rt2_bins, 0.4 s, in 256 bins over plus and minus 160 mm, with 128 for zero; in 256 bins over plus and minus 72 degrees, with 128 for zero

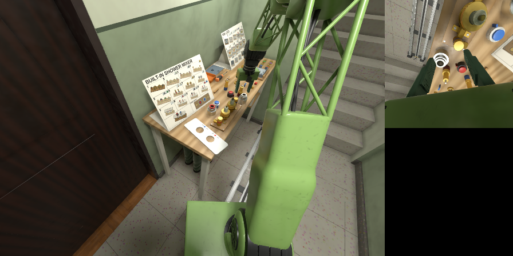R 782 -87 115, 1 0 -100, -9 100 -1, 64. Camera 18 197 641, 66 2 -75, 3 -100 0

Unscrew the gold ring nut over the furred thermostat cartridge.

0 97 153 140 128 128 70 98
